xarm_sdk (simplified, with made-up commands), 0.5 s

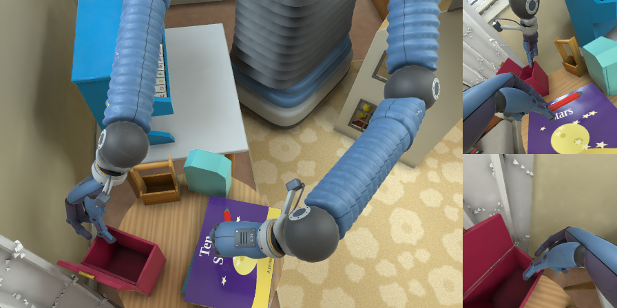R 1063 208 558, 35 39 -85, 52 -83 -17, 22, tips 16 14 144, 15 67 142, 6 35 80, -8 32 70. L 891 424 560, -2 -21 -98, -66 73 -15, 5, tips 17 -23 145, 15 -50 142, 6 -37 68, -9 -35 59. Camera 1060 572 1301, -39 -33 -86, -66 76 1
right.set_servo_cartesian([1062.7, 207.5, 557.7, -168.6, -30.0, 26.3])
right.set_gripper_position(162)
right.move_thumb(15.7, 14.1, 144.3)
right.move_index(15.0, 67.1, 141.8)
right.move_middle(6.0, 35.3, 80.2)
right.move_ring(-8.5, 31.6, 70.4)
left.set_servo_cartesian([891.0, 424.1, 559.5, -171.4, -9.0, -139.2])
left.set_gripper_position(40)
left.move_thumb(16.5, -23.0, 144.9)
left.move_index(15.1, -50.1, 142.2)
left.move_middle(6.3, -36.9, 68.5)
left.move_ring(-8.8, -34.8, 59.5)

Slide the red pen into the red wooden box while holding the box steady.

right.set_servo_cartesian([1062.6, 207.3, 555.2, -168.7, -30.1, 26.3])
right.set_gripper_position(73)
right.move_thumb(14.8, 22.4, 144.4)
right.move_index(15.1, 59.5, 141.9)
right.move_middle(6.2, 34.1, 80.4)
right.move_ring(-8.5, 31.6, 69.7)
left.set_servo_cartesian([949.5, 402.7, 608.5, -164.0, 9.4, -146.2])
left.set_gripper_position(0)
left.move_thumb(15.6, -27.8, 145.0)
left.move_index(15.5, -45.0, 140.3)
left.move_middle(6.4, -36.4, 68.0)
left.move_ring(-8.8, -34.7, 60.0)
